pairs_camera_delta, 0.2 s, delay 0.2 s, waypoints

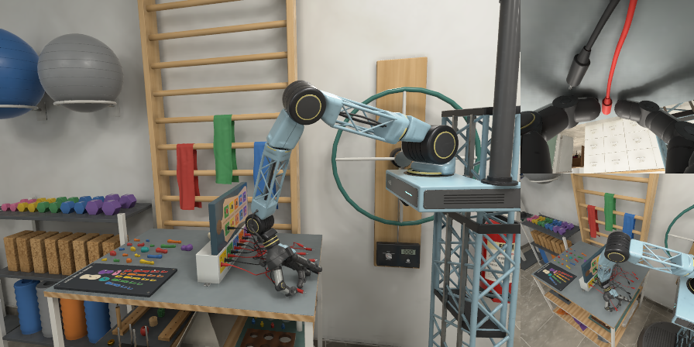R 135 416 1164, 49 86 -14, 62 -23 75, 15, tips 0 -20 157, 30 125 157, 0 18 160, -30 125 157. Camera 1394, -4 -99 -15

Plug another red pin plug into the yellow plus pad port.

position x=+1 y=+2 z=+1 rotation rx=+0.3 ry=+0.1 rz=-0.3 grip=-6 thumb thumb_x=+0 thumb_y=+3 thumb_z=+1 index index_x=+0 index_y=+0 index_z=+0 middle middle_x=+0 middle_y=-5 middle_z=+0 ring ring_x=+0 ring_y=+0 ring_z=+0
